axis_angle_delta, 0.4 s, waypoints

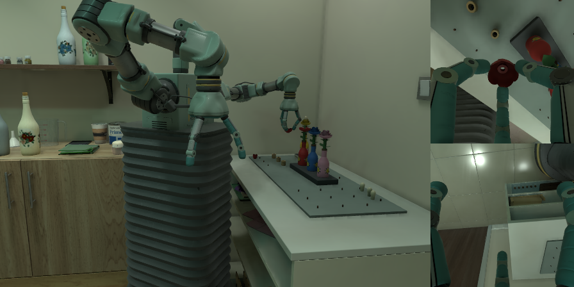R 388 -426 280, 0 0 -100, 0 100 0, 142, tips 0 -82 147, 71 41 147, -71 41 147. L 308 566 219, 0 0 -100, 91 42 0, 38, tips 0 28 146, 24 -13 146, -24 -13 146. Base. Camera 766 -1101 451, -46 87 -19, 88 47 1

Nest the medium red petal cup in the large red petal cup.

right position: 0.0 0.0 0.0; rotation: 0.57 -0.82 -0.03 0.1
left position: 8.5 -2.4 8.1; rotation: -0.01 0.01 1.00 10.5; gripper: 2.4; thumb: 0.0 -0.4 -0.1; index: -0.8 0.4 -0.3; middle: 0.8 0.4 -0.3
base: 0.0 0.0 0.0
